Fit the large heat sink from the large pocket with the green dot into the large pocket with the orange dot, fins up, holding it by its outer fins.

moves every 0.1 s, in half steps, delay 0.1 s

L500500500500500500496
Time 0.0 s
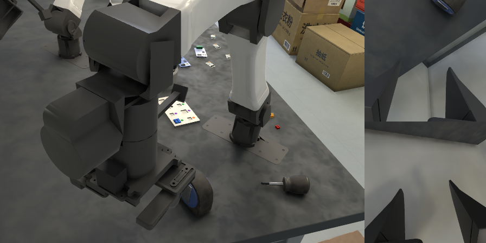C538 R402586431468553422585480452075 L498602335499600500581501442074

L503500516500502500500
L507502542500508500492
L512500576500514500500
L515500610500522500492
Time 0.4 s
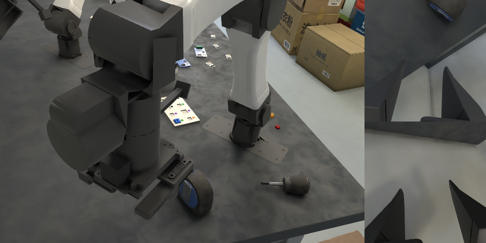C538 R402586431468553422585480452075 L499602342499600500578501437063

L518504632500526500500
L514508640497528500492
L515516645497526500500
L519522649500526500492
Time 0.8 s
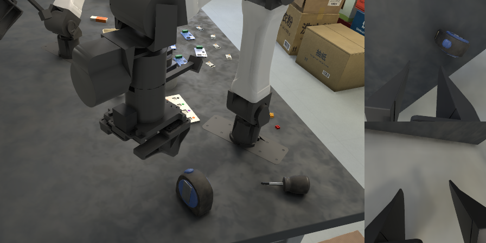C538 R402586431468553422585480452075 L501603368499600500567500425047

L523530648500526500500
L522534644499528498494
L523536635499526498500
L523534620499522498497
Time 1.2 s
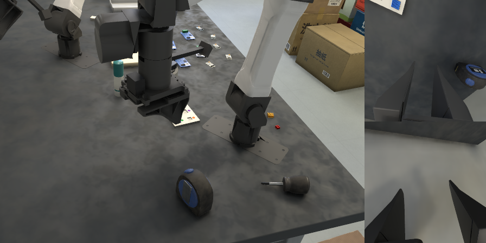C538 R402586431468553422585480452075 L505609395500600501552501415033

L520530598500518500500
L516526578498514501500
L511518551498510501500
hold
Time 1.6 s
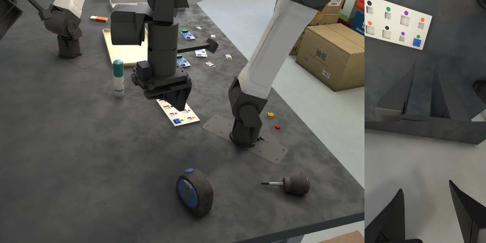C538 R402586431468553422585480452075 L508613411500600501544501410030

L502504506
hold
L500502500499500498495
L498504501500500500500
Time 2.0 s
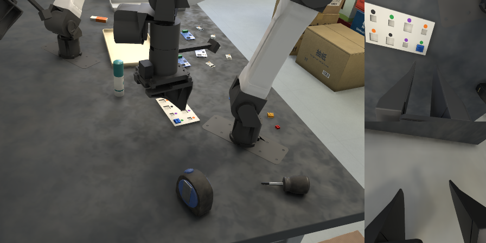C538 R402586431468553422585480452075 L508614412500600500543500410026

L498510504501502502500
L499524508501504502500
L500542513504508502500
L500552513
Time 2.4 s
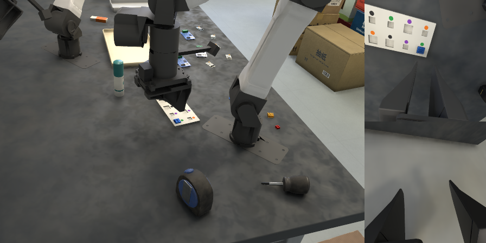C538 R402586431468553422585480452075 L508619413500600502540502408025

L501552510503506500500
L502540506
hold
L500508503501502502500
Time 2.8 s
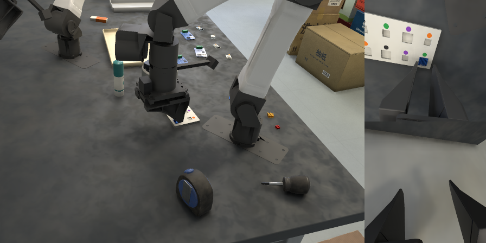C538 R402586431468553422585480452075 L508625414500600502538502408025

L500502503
L500500503503502500497
L500502503503502500497
L500506506
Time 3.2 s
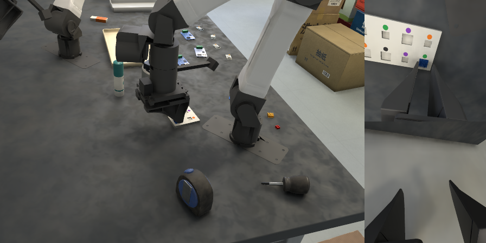C538 R402586431468553422585480452075 L509626414499600503538503407022

L500510506501502502500
L500512506
hold
L500506503500500500497
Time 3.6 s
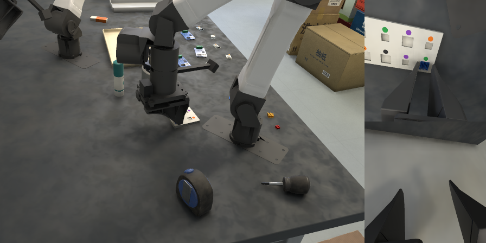C538 R402586431468553422585480452075 L509627415499600503537503407022

L500502503500500500488
hold
L498502501502500499495
hold
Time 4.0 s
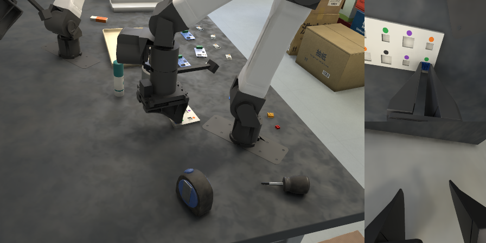C538 R402586431468553422585480452075 L509627415499600503537503407013

hold
hold
L500492500
L500482503500500500500
L496478517499500496500
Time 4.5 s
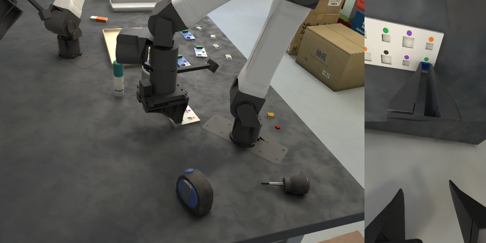C538 R402586431468553422585480452075 L509626415500600503537503407013

L490482532498500491500
L482488552496500485500
L473494567493498480500
L471498571492498478500
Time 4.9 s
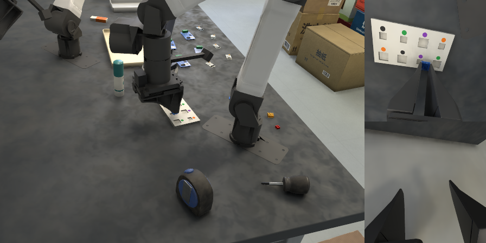C538 R402586431468553422585480452075 L504623425510600500537497407013

L476502568492498481500
L483506554493500485500
L490510540495500488500
L494508524
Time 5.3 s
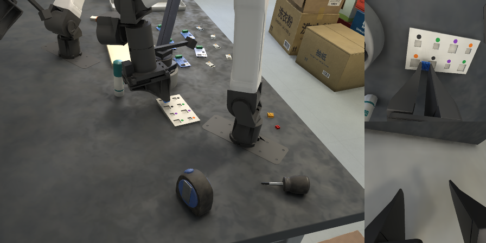C538 R402586431468553422585480452075 L501624434517598496536490407013

hold
L501500504
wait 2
L498500501500498497500
L497502503502496496500
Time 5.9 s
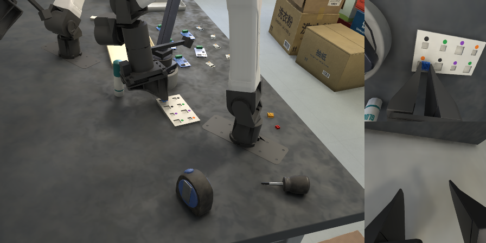C538 R402586431468553422585480452075 L501625435519598496536489407013

L497504503
L498506501
L494504502
L490504506
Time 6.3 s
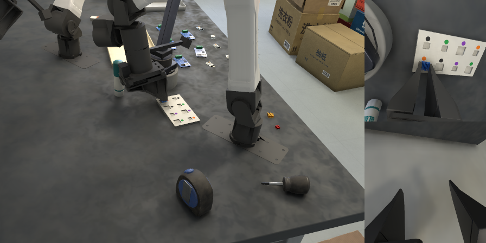C538 R402586431468553422585480452075 L500626435520598497537489408013

L490504506
L494506502
hold
hold
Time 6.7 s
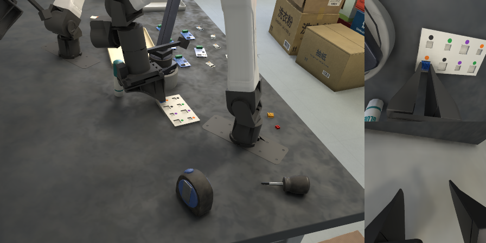C538 R402586431468553422585480452075 L499626435520598497537489408013

L500504503505500512500
L504506505509500523500
L503506503512500529500
L501506502511500528500
L501504502507500518500
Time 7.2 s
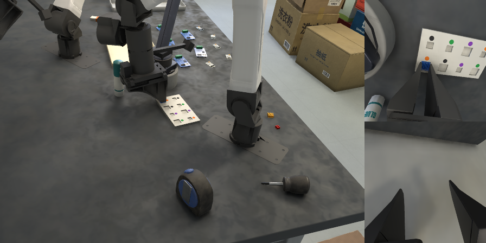C538 R402586431468553422585480452075 L499627436507600502538499407013

hold
L503504500500500503500
hold
hold
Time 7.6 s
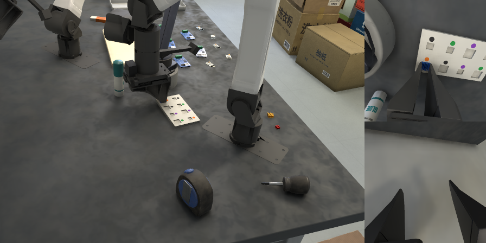C538 R402586431468553422585480452075 L499627436500600504537504407013

L503502500502498499510
L503502500502498499505
L500500500500500500497
L500490500
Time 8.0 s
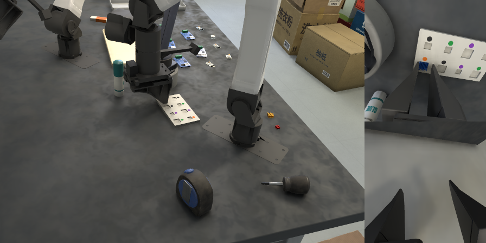C538 R402586431468553422585480452075 L500627436500600504537504407018

L497474500500500500507
L497448500
L499428498500500500508
L502418499
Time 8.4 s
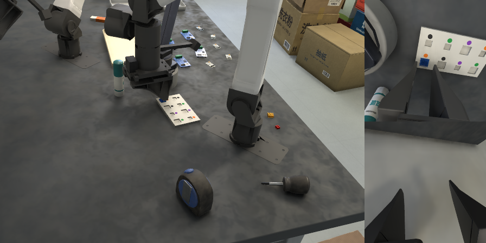C538 R402586431468553422585480452075 L499621436500600504537504407034

L503420500500500500504
L503434500
L501452502
L501472502
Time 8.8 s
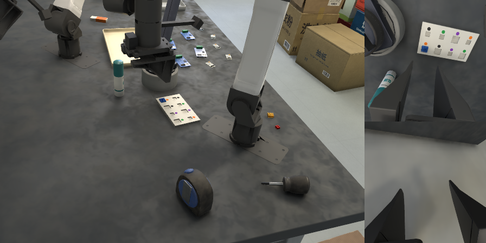C538 R402586431468553422585480452075 L499608436500600504537504407038

hold
hold
hold
hold
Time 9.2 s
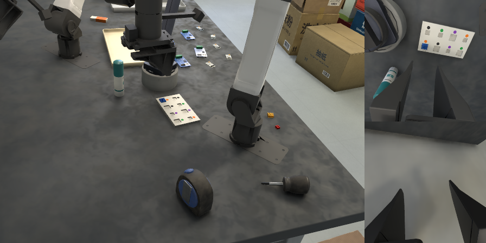C538 R402586431468553422585480452075 L499605436500600504537504407038

hold
hold
hold
hold
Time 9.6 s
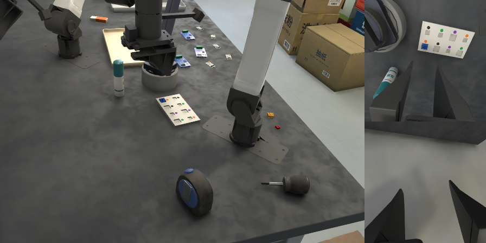C538 R402586431468553422585480452075 L499605436500600504537504407038

hold
hold
hold
hold
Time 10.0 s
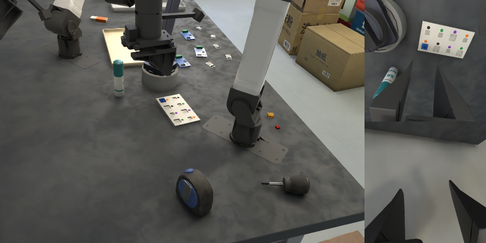C538 R402586431468553422585480452075 L499605436500600504537504407038

done
